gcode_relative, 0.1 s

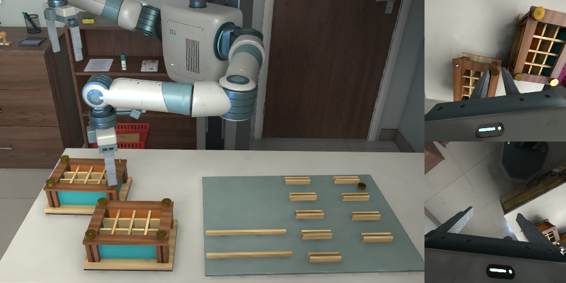R 453 -272 310, 0 0 -100, 0 100 0, 128. L 675 219 125, 1 0 -100, 55 84 1, 36. Base. Camera 1204 1005 801, -66 -53 -52, -63 77 1

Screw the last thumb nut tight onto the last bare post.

T2 G91 G1 X-17.1 Y16.2 Z0.6 A0.1 B-0.1 C2.2 S35.5
